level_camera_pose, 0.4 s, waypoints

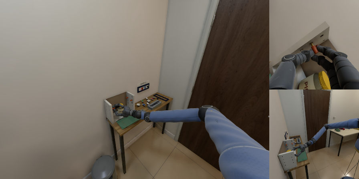R -208 569 758, -93 3 37, 21 -78 59, 0, tips 0 -10 175, 15 16 179, -15 0 173. Base. Camera 729, 0 42 91, 100 0 0
R448642440407503537521422559000t500500500i500500500m500500500 B500500500

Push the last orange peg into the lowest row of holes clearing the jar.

R447642439407503537521422559000t500517492i500473487m500493496
